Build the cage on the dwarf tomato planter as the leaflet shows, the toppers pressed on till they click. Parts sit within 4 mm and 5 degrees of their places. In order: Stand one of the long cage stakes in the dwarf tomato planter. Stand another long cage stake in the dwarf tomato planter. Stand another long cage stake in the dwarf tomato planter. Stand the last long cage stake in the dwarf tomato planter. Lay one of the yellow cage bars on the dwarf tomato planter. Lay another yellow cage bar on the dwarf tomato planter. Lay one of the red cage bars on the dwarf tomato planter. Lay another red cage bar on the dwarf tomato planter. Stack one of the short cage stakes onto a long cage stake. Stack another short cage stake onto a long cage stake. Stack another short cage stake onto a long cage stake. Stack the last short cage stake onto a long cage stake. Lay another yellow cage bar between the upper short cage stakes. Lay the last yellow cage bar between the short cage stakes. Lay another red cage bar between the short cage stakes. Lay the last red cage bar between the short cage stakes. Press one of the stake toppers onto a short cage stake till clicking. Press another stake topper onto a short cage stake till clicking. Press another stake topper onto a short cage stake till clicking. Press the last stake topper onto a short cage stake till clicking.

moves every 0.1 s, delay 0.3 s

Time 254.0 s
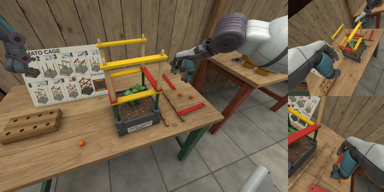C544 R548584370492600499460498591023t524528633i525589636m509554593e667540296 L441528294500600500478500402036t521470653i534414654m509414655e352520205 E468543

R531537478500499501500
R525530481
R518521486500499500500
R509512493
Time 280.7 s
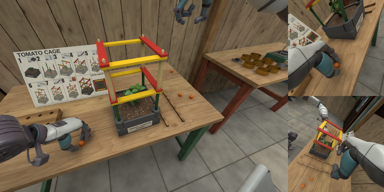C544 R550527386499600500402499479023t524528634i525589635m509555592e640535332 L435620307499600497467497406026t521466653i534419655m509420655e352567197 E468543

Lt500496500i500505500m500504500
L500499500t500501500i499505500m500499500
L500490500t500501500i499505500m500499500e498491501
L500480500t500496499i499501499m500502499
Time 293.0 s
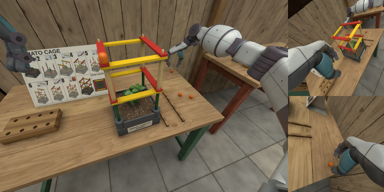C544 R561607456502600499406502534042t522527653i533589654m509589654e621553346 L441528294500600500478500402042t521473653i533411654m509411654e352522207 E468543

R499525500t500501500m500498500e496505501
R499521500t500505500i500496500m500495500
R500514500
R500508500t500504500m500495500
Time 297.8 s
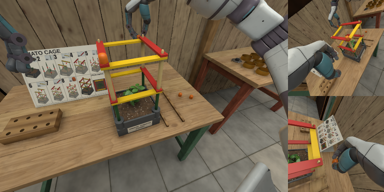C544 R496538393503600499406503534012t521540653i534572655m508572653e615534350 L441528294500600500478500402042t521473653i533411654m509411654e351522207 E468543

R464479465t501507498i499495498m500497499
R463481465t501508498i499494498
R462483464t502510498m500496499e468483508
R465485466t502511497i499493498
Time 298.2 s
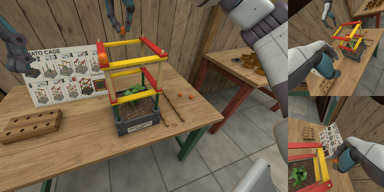C544 R481527379503600499406503534012t521540653i534572655m508572653e604527355 L441528294500600500478500402042t521473653i533411654m509411654e351522207 E468543

R475495474t502509498i499494498
R485506485499500501500t501508498m500497498 L500500500
R494508494t501509498i498494498
Rt501507499i498495499m500497499
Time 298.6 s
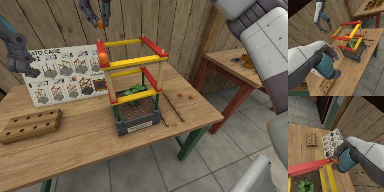C544 R466520364503600499406504534012t521540653i534572655m509572654e590520358 L441528294500600500478500402042t521473653i533411654m509411654e352522207 E468543

hold
Rt501508498
hold
hold
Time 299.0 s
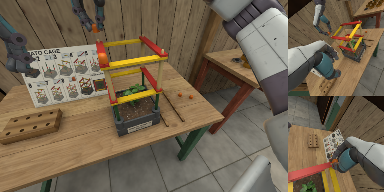C544 R463523361503600498406503534013t521539653i534572655m509572653e587520359 L441528294500600500478500402042t521473653i533411654m509411654e351522206 E468543

hold
R500506501
R499512501501500500500
R499514500
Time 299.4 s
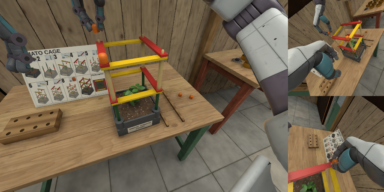C544 R463523361503600498406503534013t521539653i533572655m509572654e587521359 L441528294500600500478500402042t521473653i533411654m509411654e352522207 E468543

R500512500
R501509500
R500507500
R500504500
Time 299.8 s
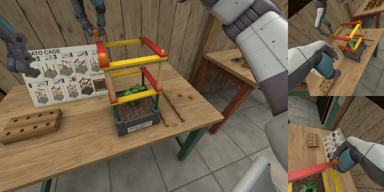C544 R463527362503600498406503535013t521539653i533572655m509572654e588523359 L441528294500600500478500402042t521473653i533411654m509411654e352522207 E468543

hold
hold
hold
hold
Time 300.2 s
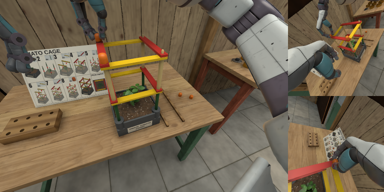C544 R463530362503600499406503535013t521539653i533572655m509572654e589524359 L441528294500600500478500402042t521473653i533411654m509411654e351522207 E468543

R500503500
R500505500e503499500
R500506500
R500505500
R500505500
Rt501510498i499494498
Rt502511497m500496498
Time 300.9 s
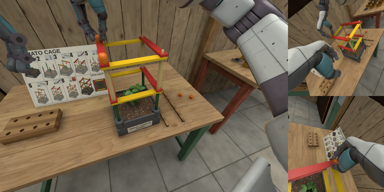C544 R463531362502600499406503534013t521539653i533572655m509572654e589524359 L441528294500600500478500402042t521473653i533411654m509411654e351522207 E468543

Ri499493497
hold
R500502501
R500499501i499494498
R500496500
R500494500t501510498i499495499m500497499
Rt501508498m500498499
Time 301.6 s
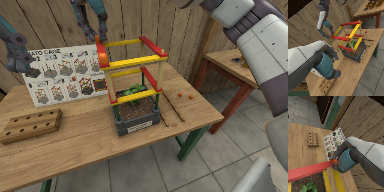C544 R463531362502600499406503535012t521539653i534572654m509572653e589524359 L441528294500600500478500402042t521473653i533411654m509411654e351522207 E468543

hold
R500499500
hold
hold
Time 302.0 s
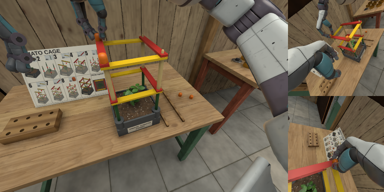C544 R463530362503600498406503534013t521539653i534572655m509572654e589524359 L441528294500600500478500402042t521473653i533411654m509411654e352522207 E468543

R500501500
R500504500t501506498i499496498m500498499
R500505500t500502500i500499500m500499500
R500505500t500499500i500501500m500501500
hold
Rt500499500i500501500m500501500
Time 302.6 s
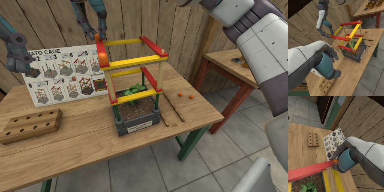C544 R463530362502600499406503535013t521539653i534572655m509572654e589524359 L441528294500600500478500402042t521473653i533411654m509411654e352522207 E468543

Rt500499500i500501500m500502500
Rt500497500i500503500m500504500
Rt500493500i500509500m500508500
Rt500492500i500512500m500510501
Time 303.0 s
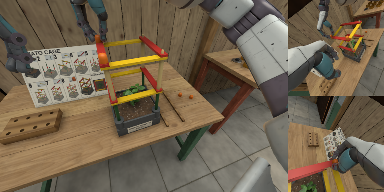C544 R463531362502600499406503535016t521537653i534573655m509573654e589525359 L441528294500600500478500402042t521473653i533411654m509411654e351522207 E468543

Rt500491500i500513500m500511501
Rt500495500i500508500
Rt500498500
Rm500502500
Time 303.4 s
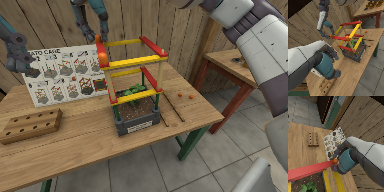C544 R463531362503600498406503534026t521532653i534579655m509579654e589525359 L441528294500600500478500402042t521473653i533411654m509411654e352522207 E468543

R500498500
R500487500
R502476500
R511468503500502500500e502485497
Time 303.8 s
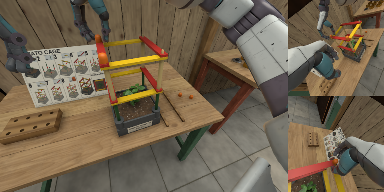C544 R463531362503600498406503535042t521526653i534589655m509589655e589525359 L441528294500600500478500402042t521473653i533411654m509411654e352522207 E468543

R524469506500504500500e513486494
R539482509500506500500e529494490
R549499512500507500500e541505487
R553506514500508500500e545511485
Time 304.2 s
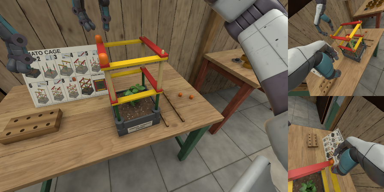C544 R466521363502600498407503536043t521526653i534589655m509589655e589522359 L441529294500600500478500402042t521473653i533411654m509411654e352523207 E468543

R553506514500508500500e546510482
R552507512500508499500e544508480
R551507512500508499500
R551506513500507499500
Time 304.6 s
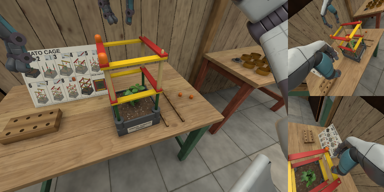C544 R487520367502600498411502546043t521526653i534589655m509589655e605522353 L441528294500600500478500402042t521473653i533411654m509411654e351523206 E468543

R551509513499507499500
R545519511499507500500
R538531509500506500500
R532540508500505499500
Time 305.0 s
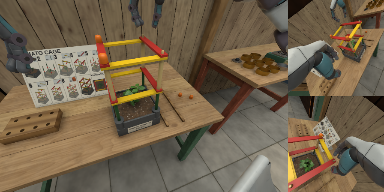C544 R509523373502600498417503556043t521526653i534589655m509589655e624527344 L441528294500600500478500402042t521473653i533411654m509411654e351523207 E468543

R527545507500504499500
R525547506500504500500
R525547506500504500500
R525547505500503500500
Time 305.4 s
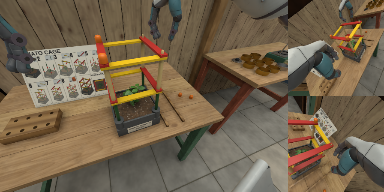C544 R525537377502600498422503563043t521526653i534589655m509589655e639533333 L441528294500600500478500402042t521473653i533411654m509411654e351523207 E468543

R525547505500503500500
R526547506500504500500
R525547506500504500500
R525547505500504500500e518503474
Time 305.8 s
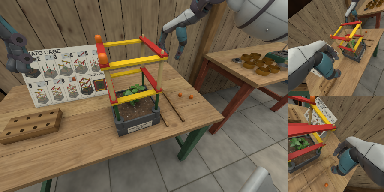C544 R535558379502600497426503567043t521526653i534589655m509589655e651538320 L441528294500600500478500402042t521473653i533411654m509411654e351523207 E468543

R525547506501504500500e516503476
R525547506501504500500e514502478
R525546506500503500500
R525547505500503500500
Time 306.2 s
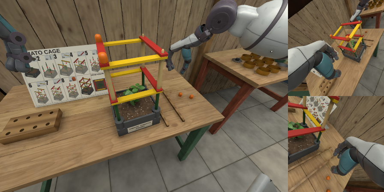C544 R545575381502600497429504571043t521526653i534589655m509589655e660538308 L441528294500600500478500402042t521473653i533411654m509411654e351522207 E468543

R524545505500504500500
R518536504
R512526502501502500500
R505514501
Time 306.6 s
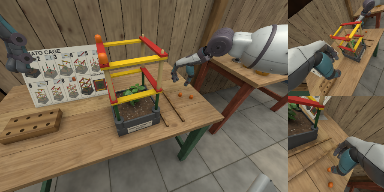C544 R557598384502600497434504575043t521526653i534589655m509589655e664538300 L441528294500600500478500402042t521473653i533411654m509411654e351522207 E468543

R501504500
hold
hold
R500500500
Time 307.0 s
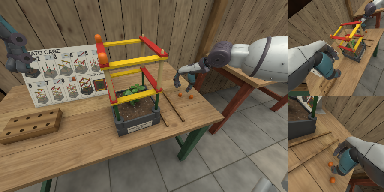C544 R561608385502600497436503577043t521526653i534589655m509589655e666537297 L441528294500600500478500402042t521473653i533411654m509411654e351522207 E468543

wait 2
R500508500
R500516500499500501500
R500523500
R500525501t501503500i500497500m500498500
R500521500t501506500i500494500m500495500
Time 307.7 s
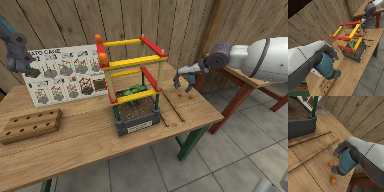C544 R561609385502600498436503577043t521526653i534589655m509589655e666537297 L441528294500600500478500402042t521473653i533411654m509411654e352522207 E468543

R500514500i500494500m500495500e500505502
R500507500t500505500i500494500m500495500
Rt500504500i500494500m500495500
Rt500504500i500494500m500495500
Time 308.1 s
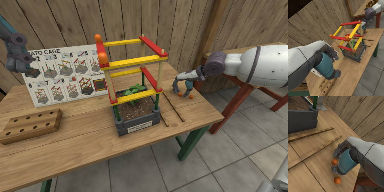C544 R561618385501600497436503577038t521529653i534587655m509587655e665538299 L441528294500600500478500402042t521473653i533411654m509411654e351522207 E468543

Rt500504500i500493500m500494500
Rt500505500i500493500m500494500
Rt499505500i500493500m500494500
Rt499505500i500493500m500494500
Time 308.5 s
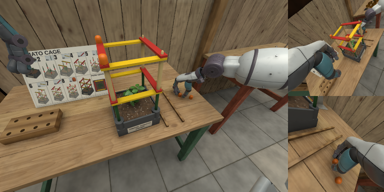C544 R561621386501600497436503577023t522535653i534578655m509580655e665539299 L441529294500600500478500402042t521473653i533411654m509411654e351523206 E468543

R500499500t500500499i499498500m500497500
R500490500t501506498i499497498m500498498
R500480500t502511497i499496498m500497498
R500474500t502514496i499494497m499496497
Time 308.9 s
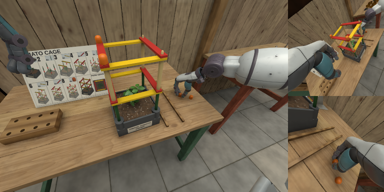C544 R561621386501600497436503577014t521538654i535571656m509574655e665539299 L441529294500600500478500402042t521473653i533411654m509411654e351523207 E468543

R500475500m499495498
R500484500t501512497i498493498
hold
R500500501
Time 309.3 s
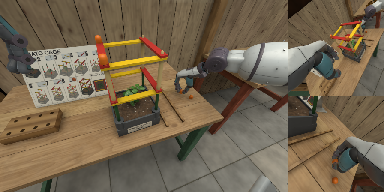C544 R561612386501600497436503577012t522540653i534571655m509574654e666539298 L441529294500600500478500402042t521473653i533411654m509411654e351523207 E468543

hold
hold
hold
R495489499
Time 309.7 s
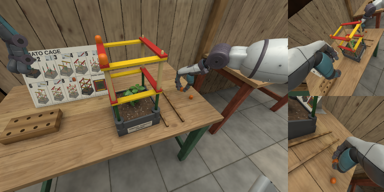C544 R561610386501600497436503577012t521540653i534571655m508574654e666539297 L441529294500600500478500402042t521473653i533411654m509411654e351523206 E468543

R488478498500499500500
R481467497500498500500
R477459497500498500500
R475455497500498500500
R474455496500498500500
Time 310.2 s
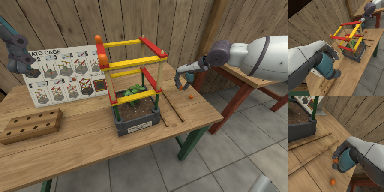C544 R559605385501600497435503576012t521540653i534571655m508574654e665539298 L441529294500600500478500402042t521473653i533411654m509411654e351523206 E468543

R474455496500498499500
R474455496500498500500
R474455497499498500500
R475455497499498500500
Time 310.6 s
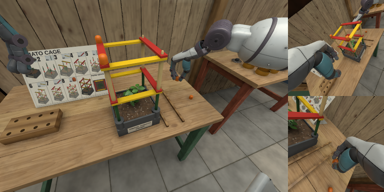C544 R548587384501600497433502574012t521540653i534571655m508574654e662539305 L441529294500600500478500402042t521473653i533411654m509411654e351523207 E468543

R475455497500498500500
R475455496500498500500
R474455496500497500500
R474455497
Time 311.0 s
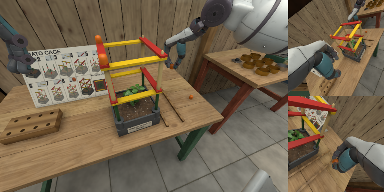C544 R538567382501600497431503572012t521540653i534571655m508574654e655538315 L441529294500600500478500402042t521473653i533411654m509411654e351523207 E468543

R474455496500498500500
R474455496500498500500
R474455496500498499500
R472457496500498499500
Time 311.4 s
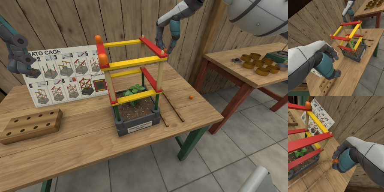C544 R527548380501600497428502570012t521540653i534571655m508574654e644537328 L441529294500600500478500402042t521473653i533411654m509411654e351523207 E468543

R466464495500497500500
R462474494500497500500e469474517
R470491495500497500500
R483503497
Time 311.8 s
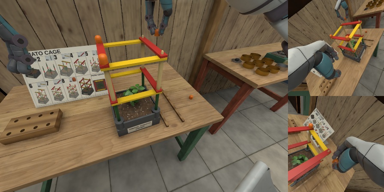C544 R516528378501600497426503567012t521540653i534571655m508574654e629532341 L441529294500600500478500402042t521473653i533411654m509411654e351523207 E468543

R493508499
hold
hold
hold
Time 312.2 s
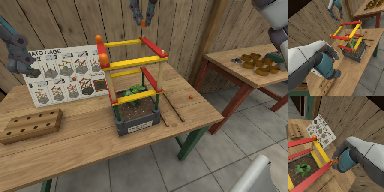C543 R503523376502600497424503564012t521540653i534571655m508574654e620526347 L441529294500600500478500402042t521473653i533411654m509411654e352523207 E468543

R500500499
hold
hold
hold
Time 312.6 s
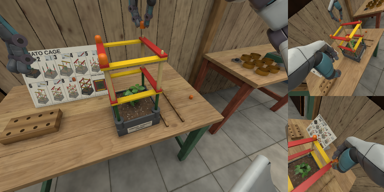C544 R503523376501600497424503564012t521540653i534571655m508574654e619526346 L441529294500600500478500402042t521473653i533411654m509411654e351523207 E468543

R500506500
R500512500
R501514500499500501500
R501512500
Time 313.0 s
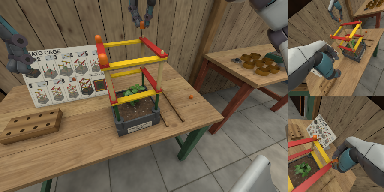C544 R503524376501600497424503564012t521540653i534571655m508574654e620526346 L441529294500600500478500402042t521473653i533411654m509411654e351523207 E468543

R500509500
R500507500
R500504500
R500502500
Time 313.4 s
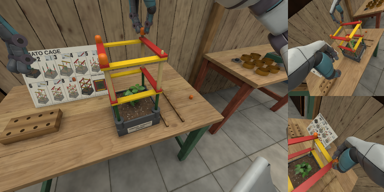C544 R503529376500600497424503564012t521540653i534571655m508574654e622528345 L441529294500600500478500402042t521473653i533411654m509411654e351523206 E468543

hold
hold
hold
R500502500
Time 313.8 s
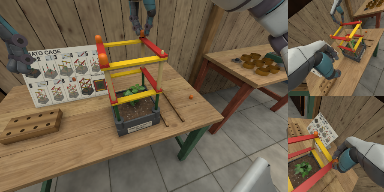C544 R503531376500600497424503564012t521540653i534571655m508574654e622529345 L441529294500600500478500402042t521473653i533411654m509411654e351523207 E468543

R500504500
R500505500
R500505500
hold
R500504500
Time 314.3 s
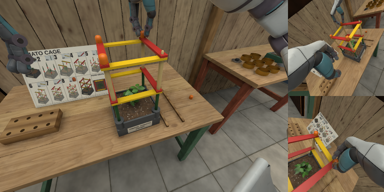C544 R503532376500600497424502564012t521540653i534571655m508574654e623529345 L441529294500600500478500402042t521473653i533411654m509411654e351523207 E468543

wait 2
R500501500
R500499500
R500497501
R500495500
R500495500
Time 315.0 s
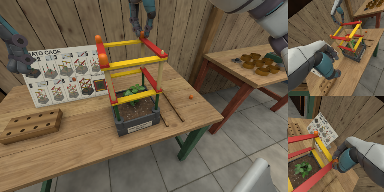C544 R503532376500600497424502565012t521540653i534571655m508574654e623530345 L441529294500600500478500402042t521473653i533411654m509411654e351523207 E468543

hold
hold
R500500500
hold
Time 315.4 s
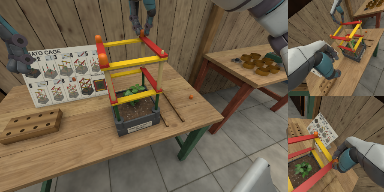C544 R503530376500600497424502564012t521540653i534571655m508574654e622529345 L441529294500600500478500402042t521473653i533411654m509411654e351523207 E468543

Ri499492497
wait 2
R500502500
R500504500t501508498i498495498m500496499
R500505500t500503499i499498499m500499499
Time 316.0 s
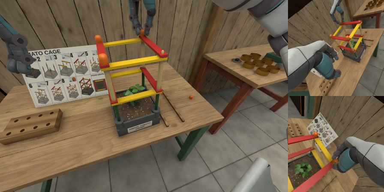C544 R503530376500600497424502564012t521540653i534571655m508574654e622529345 L441529294500600500478500402042t521473653i533411654m509411654e351523207 E468543

R500504500t500499500i500501500m500501500
hold
R500502500i500501500m500501500
Rt500499500i500501500m500501500
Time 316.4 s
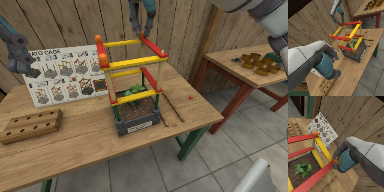C544 R503531376500600497424503564012t521540653i534571655m508574654e622530345 L441529294500600500478500402042t521473653i533411654m509411654e351523207 E468543

Rt500497500i500503500m500504500
Rt501493500i500509500m500508500
Rt501490500i500514500m500510500
Rt501490500i500514500m500511500
